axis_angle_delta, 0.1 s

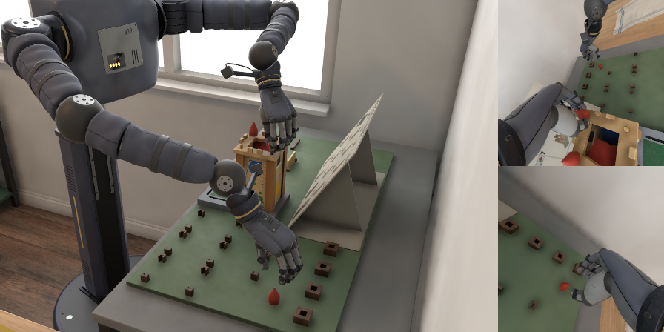R 746 -126 104, 0 0 -100, 96 27 0, 34, tips 15 22 125, 21 71 125, 4 72 125, -12 72 122, -28 73 109. L 538 116 231, 2 0 -100, -87 49 -2, 17, tips 15 -31 124, 21 -63 125, 4 -64 125, -13 -58 122, -28 -60 109. Base. Camera 1214 -785 784, -56 68 -48, 76 65 2

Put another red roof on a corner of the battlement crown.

right position: 0.0 0.0 0.0; gripper: 3.4; thumb: 0.0 0.0 0.0; index: 0.1 -0.1 0.0; middle: 0.0 0.0 0.0; ring: 0.0 0.0 0.0; little: 0.0 0.0 0.0
left position: 0.0 0.0 -0.2; gripper: 0.2; thumb: 0.1 -0.8 -0.2; index: -0.1 0.7 -0.2; middle: 0.0 0.1 0.0; ring: 0.0 -0.1 0.0
